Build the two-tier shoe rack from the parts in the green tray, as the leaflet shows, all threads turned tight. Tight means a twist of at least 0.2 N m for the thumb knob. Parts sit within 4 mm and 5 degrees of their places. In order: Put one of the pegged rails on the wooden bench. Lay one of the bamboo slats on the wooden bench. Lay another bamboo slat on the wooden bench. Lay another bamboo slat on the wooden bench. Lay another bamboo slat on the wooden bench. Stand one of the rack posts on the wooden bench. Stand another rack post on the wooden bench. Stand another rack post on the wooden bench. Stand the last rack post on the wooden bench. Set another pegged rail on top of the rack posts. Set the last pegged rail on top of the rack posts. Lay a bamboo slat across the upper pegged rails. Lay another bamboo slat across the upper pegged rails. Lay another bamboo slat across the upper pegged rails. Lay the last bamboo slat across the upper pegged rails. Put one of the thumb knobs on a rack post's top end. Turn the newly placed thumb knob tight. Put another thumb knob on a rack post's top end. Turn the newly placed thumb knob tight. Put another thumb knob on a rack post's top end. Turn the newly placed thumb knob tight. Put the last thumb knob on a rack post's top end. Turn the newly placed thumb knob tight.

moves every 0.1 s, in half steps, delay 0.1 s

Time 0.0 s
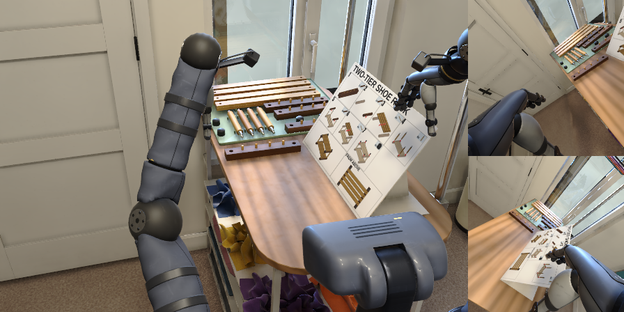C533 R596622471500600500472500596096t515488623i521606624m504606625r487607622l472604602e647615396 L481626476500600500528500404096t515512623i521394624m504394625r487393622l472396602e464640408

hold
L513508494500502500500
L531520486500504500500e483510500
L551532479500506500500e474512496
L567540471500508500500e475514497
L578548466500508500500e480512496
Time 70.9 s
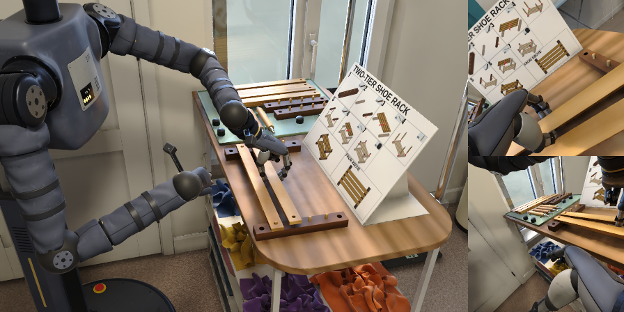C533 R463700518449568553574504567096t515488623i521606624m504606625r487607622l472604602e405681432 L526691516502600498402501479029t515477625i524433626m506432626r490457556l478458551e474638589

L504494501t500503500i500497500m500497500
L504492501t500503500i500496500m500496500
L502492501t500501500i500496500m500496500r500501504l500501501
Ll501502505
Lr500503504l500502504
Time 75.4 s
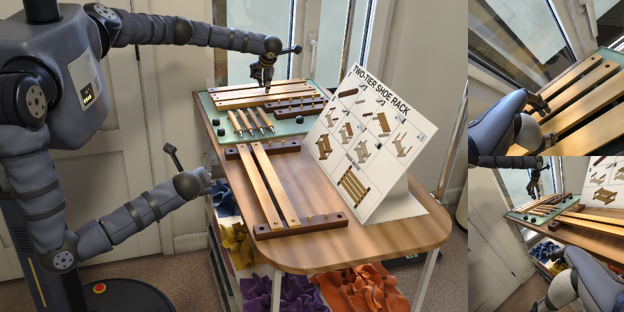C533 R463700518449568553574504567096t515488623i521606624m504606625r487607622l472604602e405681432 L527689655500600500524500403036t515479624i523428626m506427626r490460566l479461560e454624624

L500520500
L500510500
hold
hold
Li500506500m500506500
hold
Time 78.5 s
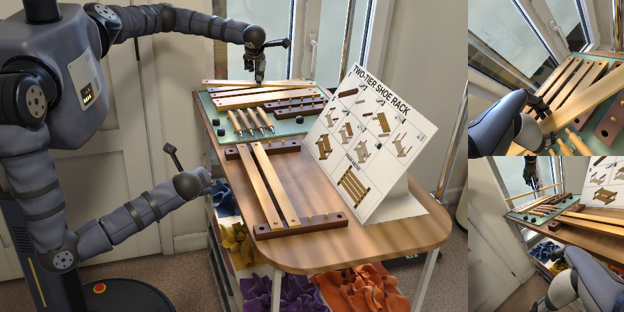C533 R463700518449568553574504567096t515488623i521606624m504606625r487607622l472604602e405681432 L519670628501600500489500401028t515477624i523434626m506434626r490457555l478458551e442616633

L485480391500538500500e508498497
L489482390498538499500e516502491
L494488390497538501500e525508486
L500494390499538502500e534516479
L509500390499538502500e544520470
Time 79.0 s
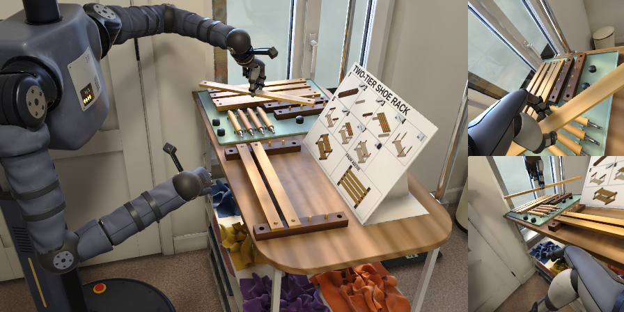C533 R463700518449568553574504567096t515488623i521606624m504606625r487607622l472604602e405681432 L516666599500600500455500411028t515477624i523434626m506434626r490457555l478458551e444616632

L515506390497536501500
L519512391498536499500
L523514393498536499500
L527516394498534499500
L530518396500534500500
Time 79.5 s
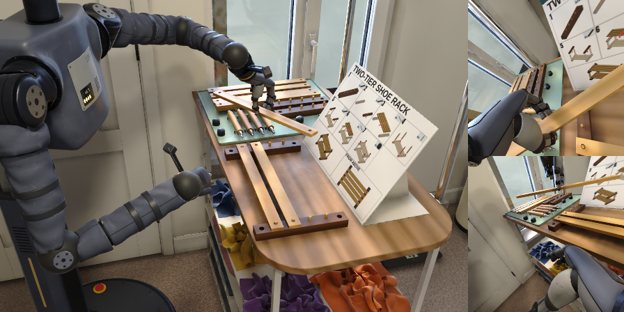C533 R463700518449568553574504567096t515488623i521606624m504606625r487607622l472604602e405681432 L521669569500600499428499431028t515477624i523434626m506434626r490457555l478458551e457623622

L532520397500534500500e549518442
L532520397498532499500e547514441
L532518397498532499500e544514438
L532520397498532499500t499491498e539518434
L531524400499530497500e535516434
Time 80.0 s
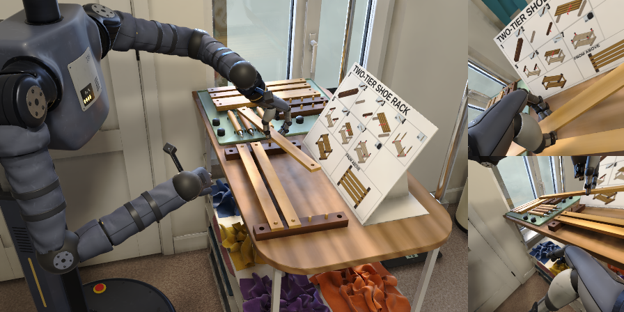C533 R463700518449568553574504567096t515488623i521606624m504606625r487607622l472604602e405681432 L530674541499600499410499456028t515477624i523434626m506434626r490457555l478458551e470629605

L528528408499528497500e529514436
L524532422500524500500
L519536436500520500500
L512540459498514499500
L506536479498508499500
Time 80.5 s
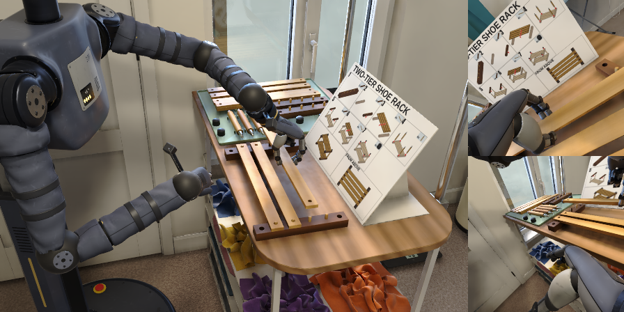C533 R463700518449568553574504567096t515488623i521606624m504606625r487607622l472604602e405681432 L536683520499600499403499478028t514477624i523435626m506434626r490457555l478458551e477633589

L502522494t502491499
hold
hold
hold
L499502497501500498500
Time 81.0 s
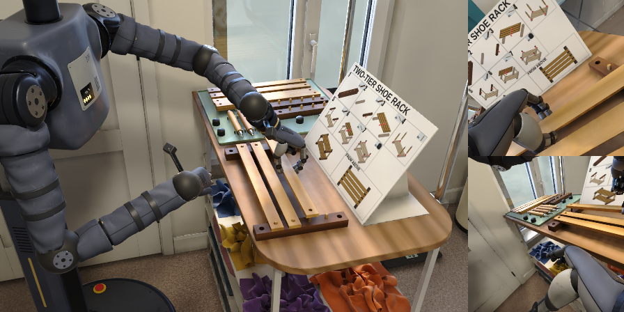C533 R463700518449568553574504567096t515488623i521606624m504606625r487607622l472604602e405681432 L537687518499600499402499480028t515477625i523435626m506434626r490457555l478458551e477635587

L500506496501498498500
L499508497
L500506500
L499510502
L500516500
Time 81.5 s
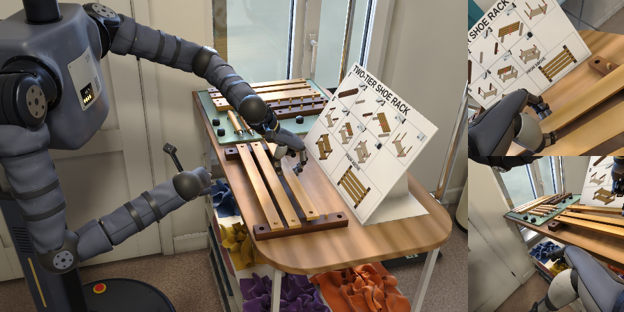C533 R463700518449568553574504567096t515488623i521606624m504606625r487607622l472604602e405681432 L537688518500600499402500479028t515477625i523435626m506434626r490457555l478458551e477636586

L500512500
hold
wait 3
L497500501502500501500
L497502501504500501500
L498500499
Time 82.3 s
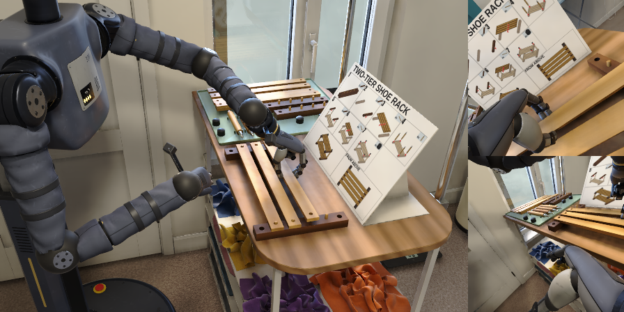C533 R463700518449568553574504567096t515488623i521606624m504606625r487607622l472604602e405681432 L537691518500600499402500479028t515477625i523435626m506434626r490457555l478458551e476637586

hold
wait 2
Lt500493499i500504499m500503499
L502498501t500498500i500501500m500501500
Lt500501500i500499500m500499500
L504498501t500502500i500498500m500498500
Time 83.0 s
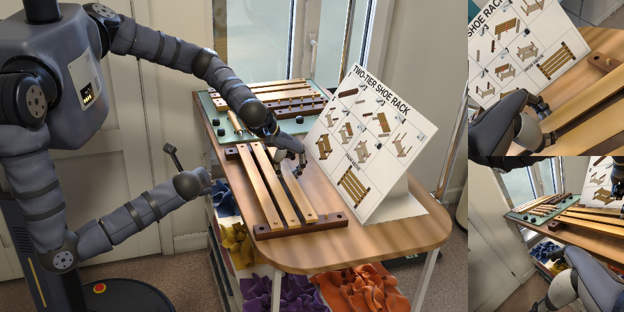C533 R463700518449568553574504567096t515488623i521606624m504606625r487607622l472604602e405681432 L537691518499600501402499479028t515478625i524434626m506434626r490457555l478458551e476637585

L504496501t500503500i500497500m500496500
L502492501t500504500i500493500m500493500r500501501l500500501
L500492500t500501500r500502504l500501504
Ll501503504
L500498500t500498500r500502506l500501504
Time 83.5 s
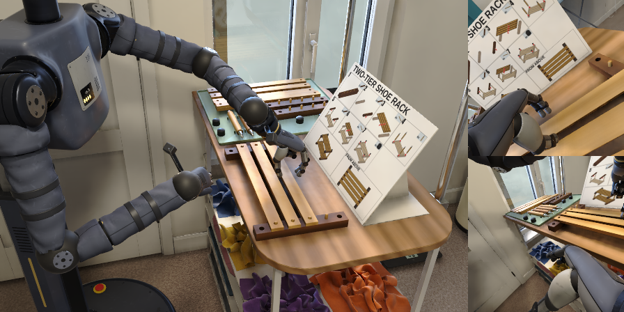C533 R463700518449568553574504567096t515488623i521606624m504606625r487607622l472604602e405681432 L537689518499600501402500479039t515482625i524428626m506427626r490458557l478459552e477636585

Lr500500504l500500502
Lr500500502l500500502
L500496500r500500502
L499474502m500501499r500500502l501500502e507484505
L499450513500494500500r500500502e508474512
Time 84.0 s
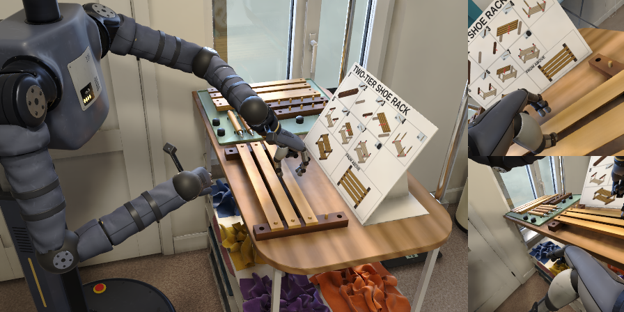C533 R463700518449568553574504567096t515488623i521606624m504606625r487607622l472604602e405681432 L537689518499600501402500479038t515480625i524426626m506426626r490459563l478460557e477636585

L498442542500482500500r500500502l500500502e502474527
L496444571500472500500t500501499m500499500e493478540
L494454592500464500500l500500501e487478549
L495464601500462500500t500501500l501500501
L496474604502462501500
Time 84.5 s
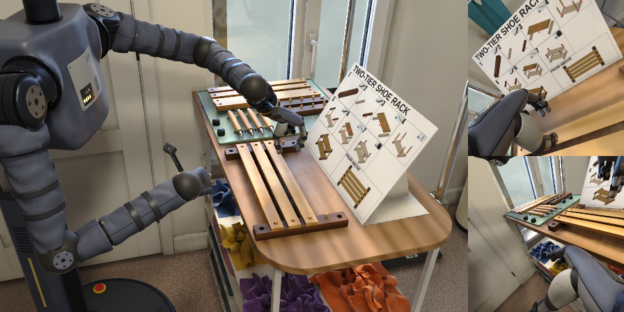C533 R463700518449568553574504567096t515488623i521606624m504606625r487607622l472604602e405681432 L536675532500600500408500461039t515480624i524426626m506426625r490459566l478460559e476630594

L495478606502462501500
L495482606500460500500
L494486607500460500500
L495488610502462501500e472484545
L495490610502462501500e472480543
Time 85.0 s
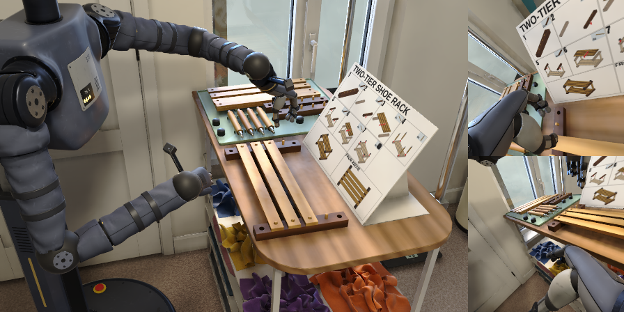C533 R463700518449568553574504567096t515488623i521606624m504606625r487607622l472604602e405681432 L535670560500600500428500430039t515481625i524426626m506426625r490459566l479461560e469627608

L495492610500462500500e471482540
L495496610500462500500
L495498610500462500500
L495502610500462500500
L494506607502462501500
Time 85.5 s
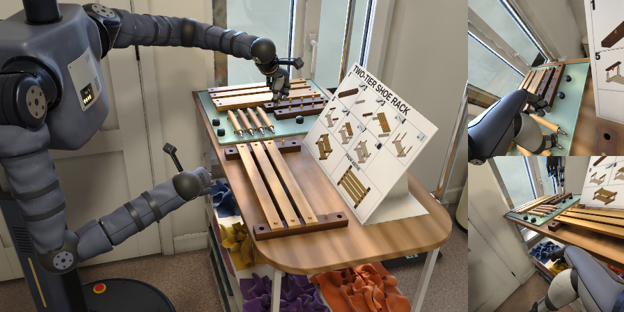C533 R463700518449568553574504567096t515488623i521606624m504606625r487607622l472604602e405681432 L534668590500600500457500410039t515481625i524426626m506426625r490459566l479461560e460623618

L494508607502460501500
L494510607500460500500e483488517
L493514605500462500500e486488514
L491518604501462498500
L491522600503462499500
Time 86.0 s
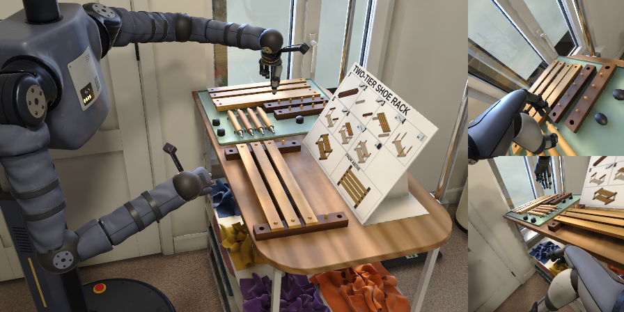C533 R463700518449568553574504567096t515488623i521606624m504606625r487607622l472604602e405681432 L532671619499600499492499400039t515481625i524426626m506426625r490459566l479461560e455621624

L493528590502466501500
L494534575500470500500
L497540552501478498500
L496540531503486499500
L497524514
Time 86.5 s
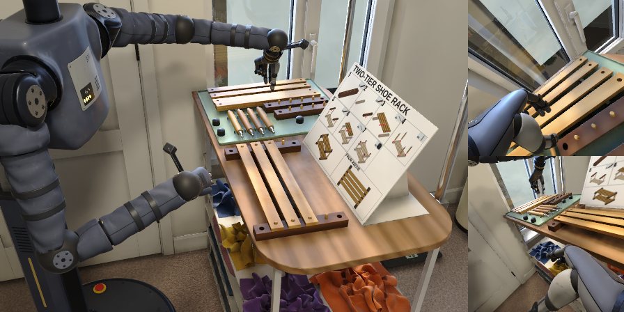C533 R463700518449568553574504567096t515488623i521606624m504606625r487607622l472604602e405681432 L531679641500600499522499402039t515481625i524426626m506426625r490459566l479461560e456623622

L499508502500498500500
hold
hold
hold
hold
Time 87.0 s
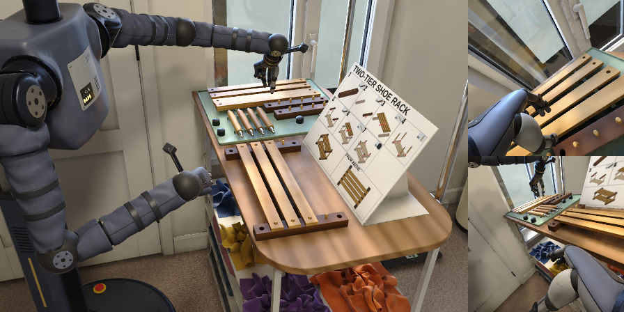C533 R463700518449568553574504567096t515488623i521606624m504606625r487607622l472604602e405681432 L530682643500600500525500403039t515481625i524426626m506426625r490459566l479461560e456624621

L500516500
L498532499
L498538499
L499536502503500499500
L500528500
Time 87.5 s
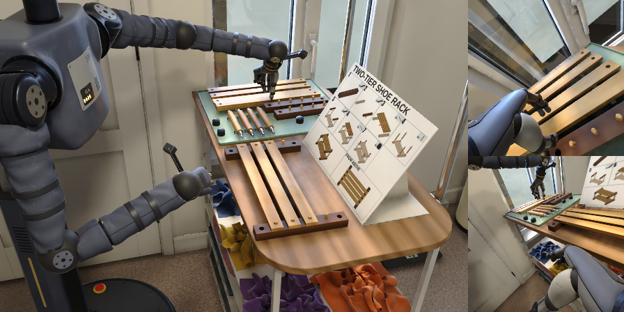C533 R463700518449568553574504567096t515488623i521606624m504606625r487607622l472604602e405681432 L530689643500600500525500403039t515481625i524426626m506426625r490459566l479461560e456626620

L498522499500500500500
hold
hold
L502510501t499495500i500506500m500505500
hold
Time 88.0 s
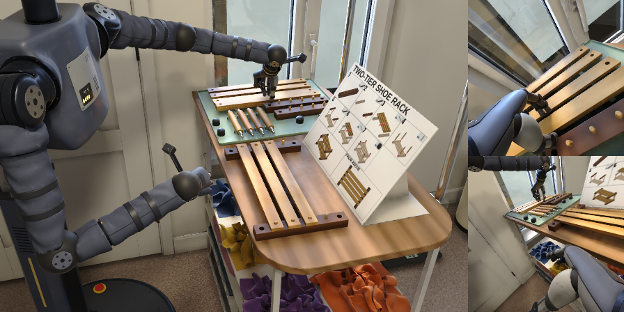C533 R462700518449568553574504567096t515488623i521606624m504606625r487607622l472604602e405681432 L530691643501600500525500403039t515480624i524426626m506426625r490459566l479461560e457628620

Lt500495500i500507500m500505500
Lt500495500i500507500m500505500
Lt500495500i500501499m500505500
Lt500501500m500505500
Lt500497499i500505499m500500499
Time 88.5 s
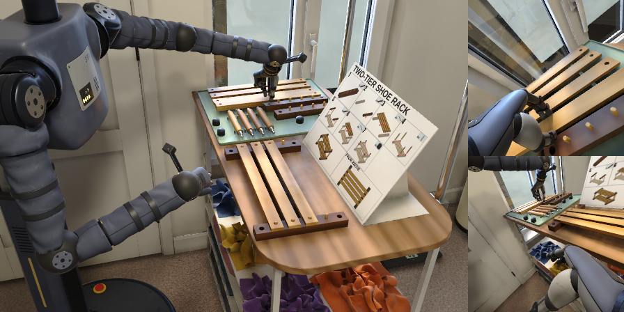C533 R462700518449568553574504567096t515488623i521606624m504606625r487607622l472604602e405681432 L531691643501600500525499403027t515476625i524433626m506434625r490459566l479461560e457628619

Lt501493498i499507499m500502498r500500498l500500498
L498506499t501492499m500502499r500500497
L498500499l500500497
L500488500r500500497
L500472500r500500497l500500498e499482508
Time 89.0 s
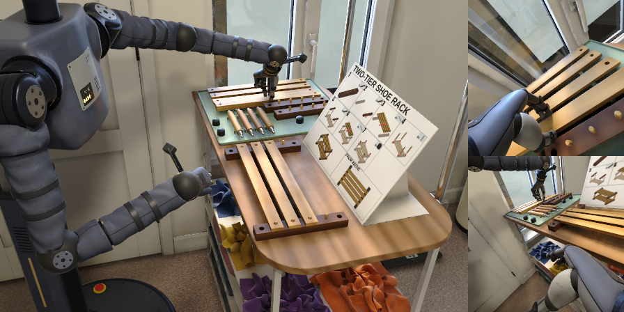C533 R463700518449568553574504567096t515488623i521606624m504606625r487607622l472604602e405681432 L530691643501600500525500403025t515475624i524436625m506435625r490459563l479460557e457628620

L497460501t500494499i500504500m500502500r500500497l500499498
L498452499t500495499i500503500m500503499r500500497l501499498
L500462500t499501501i501500501m500502501r500500506l500501504
L500480500t499500501i501503501m500503501
L500496500t499499501m500503501l500501504
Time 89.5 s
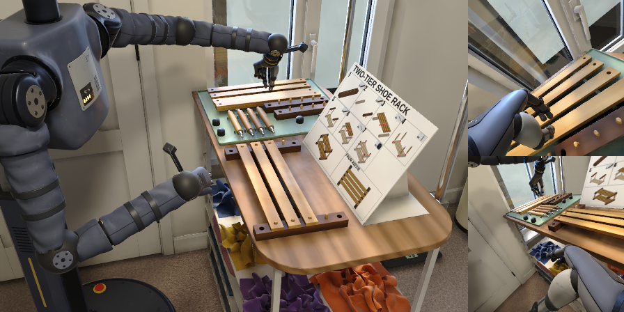C533 R463700518449568553574504567096t515488623i521606624m504606625r487607622l472604602e405681432 L530681643500600500525500403013t515468624i524441625m506438625r490460563l479461557e456624622

Lt500496500i500506500m500505500
Lt500496501i499506500m500505500
Lt500501500i500501500m500498500
Lt500511500i500485500m500487500
Lt500516500i500481500m500483500
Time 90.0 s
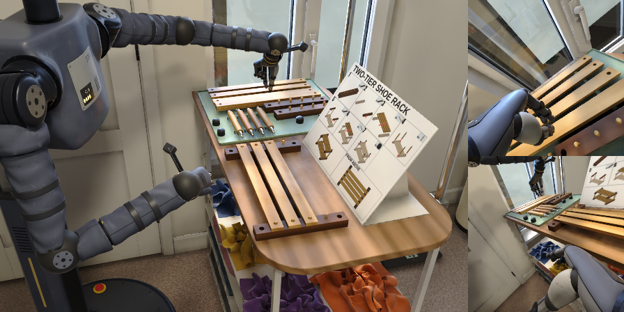C533 R463700518449568553574504567096t515488623i521606624m504606625r487607622l472604602e405681432 L530681643500600500525500403007t515466625i524447626m506441625r490459566l479461559e456623622

Li499486500
Li500491499
hold
hold
hold
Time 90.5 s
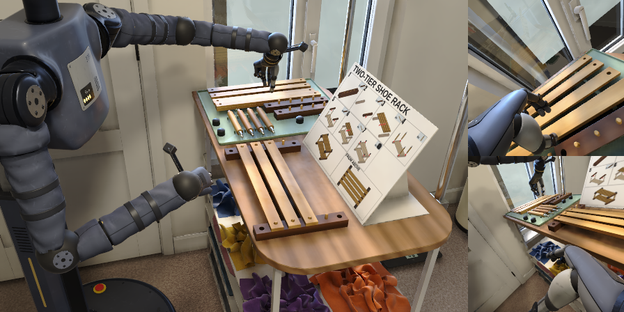C533 R463700518449568553574504567096t515488623i521606624m504606625r487607622l472604602e405681432 L530681643500600500525500403039t515481625i524426625m506426625r490459566l479461559e456623622

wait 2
L499520497
L500540496500502500500
L501544496
L501536498
L500528500
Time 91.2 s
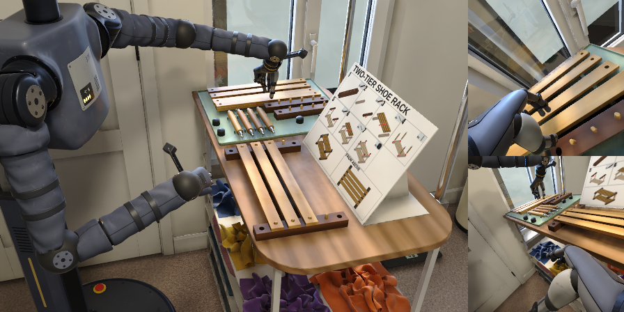C533 R463700518449568553574504567096t515488623i521606624m504606625r487607622l472604602e405681432 L530688642500600500524500403040t515481625i524426625m506426625r490459566l479461559e456626621

L500520500
L498512499
Lt501494500i500504500m500505500
L499510502t500494500
Li500504500m500505500
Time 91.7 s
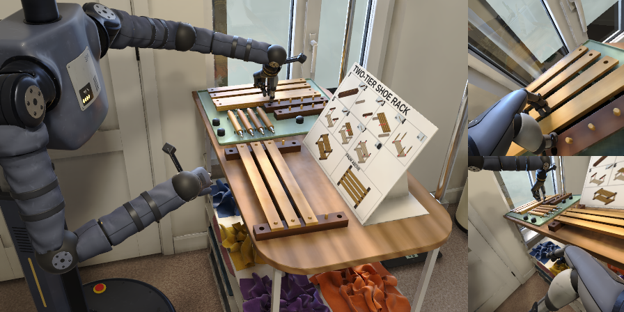C533 R462700518449568553574504567096t515488623i521606624m504606625r487607622l472604602e405681432 L530691642501600500524500403038t515480625i524427625m506427625r490459566l479461559e457628620

Lt500494500i500504501m500506500
Li500504501m500501500
Lt500493500i500505500
Lt500492499i500507499
Lt500491499i500503499
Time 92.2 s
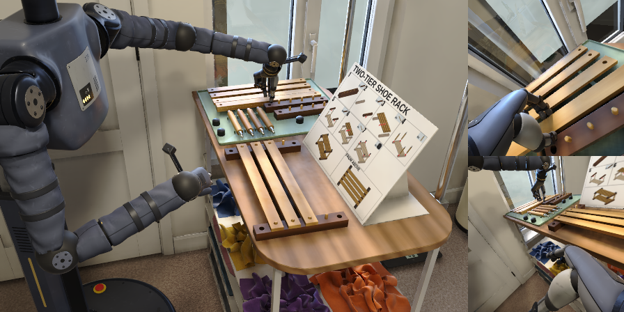C533 R462700518449568553574504567096t515488623i521606624m504606625r487607622l472604602e405681432 L530691642501600499523499403030t515478625i524433626m506432626r490459566l479461559e457628620

Lt501493498i499503499m500503499r500500499
Lt501489498i499505499m500505499r500500497l500499498
L499508504t501490498m500504499l501500497
L499502502r500500497l501500497
L499490502r500500497l501500498
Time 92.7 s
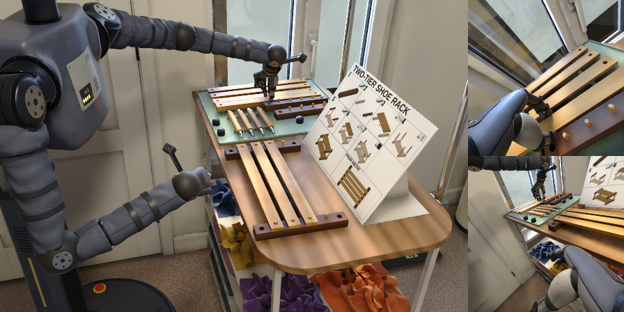C533 R462700518449568553574504567096t515488623i521606624m504606625r487607622l472604602e405681432 L530691642501600500524499403025t515475625i524435626m507434625r490459564l479461558e456628620

L499474502r500500497l500500498
L499460502t500494499i499503499m500502500r500500497l500499498
L498452499t500496499i500503499m500503499r500500497l500499498
L498460499t499502502i500501501m500502501r500500506l500501505
Lt499501502i501502501m500503501
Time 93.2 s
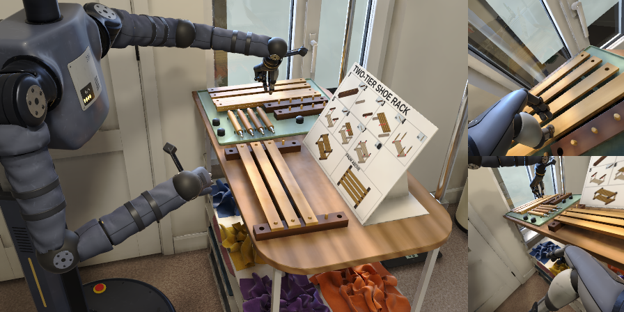C533 R463700518449568553574504567096t515488623i521606624m504606625r487607622l472604602e405681432 L530684642500600500524500403011t516465623i523441624m506437624r490460560l479460554e456625622

Lt500499501i500503501m500503501
Lt500495500i500505500m500505500
Lt500494500i500506500m500505500
Lt500495500i500506500m500505500
Lt500503500i500498500m500498500
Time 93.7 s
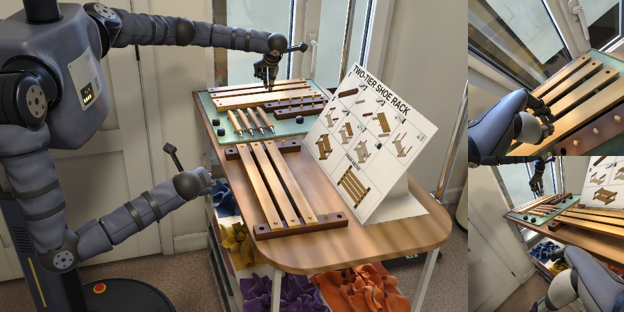C533 R463700518449568553574504567096t515488623i521606624m504606625r487607622l472604602e405681432 L530682642500600500524500403003t515463625i524446626m506443625r490460566l479461560e456624622

Lt500513500i500486500m500488500
Lt500520500i501479500m500482500
Li500484500m500485500
Li500490500
hold
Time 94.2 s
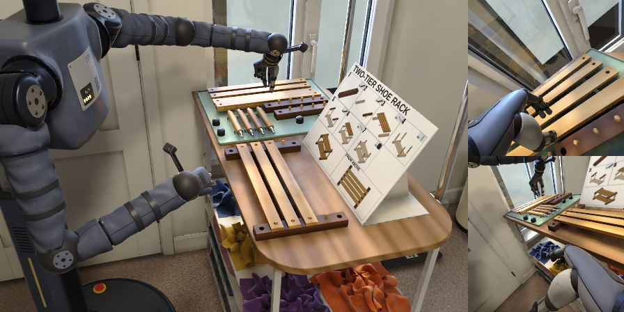C533 R463700518449568553574504567096t515488623i521606624m504606625r487607622l472604602e405681432 L530682642500600500524500403034t515478625i524430626m506428625r490460566l479461560e456624622

hold
Li500500499
hold
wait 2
L501520498
L501538498500498500500
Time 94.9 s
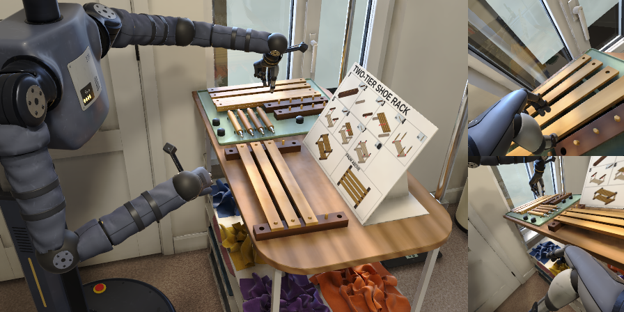C533 R463700518449568553574504567096t515488623i521606624m504606625r487607622l472604602e405681432 L530682642500600500524500403040t515481625i524426625m507425625r490460566l479461560e456624622

L501544498
L500536500
L500528500
L498520499
L498512499
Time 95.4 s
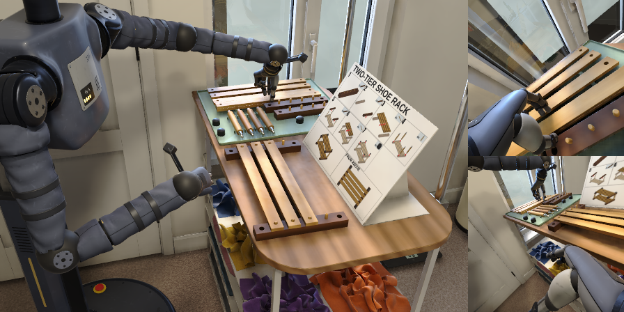C533 R463700518449568553574504567096t515488623i521606624m504606625r487607622l472604602e405681432 L531691642500600500524500403040t515481625i524426625m507425625r490460566l479461560e457628619

hold
Lt499495500i500504500m500505500
hold
L499510502i500504500m500505500
Lt500495500i500504500m500505500
